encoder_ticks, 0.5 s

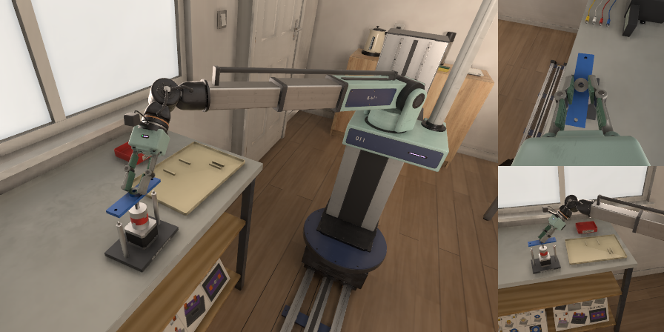R joints 37 94 196 192 -138 65 -61, 895 -459 182, 74 21 -64, 27 -96 0, 24. Torso joints 555. Camera 1248 -20 604, -75 -35 -56, -47 88 7
2468,3120,196,192,483,2792,1355,24,555

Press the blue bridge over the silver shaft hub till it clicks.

2468,3109,195,192,491,2782,1345,0,555
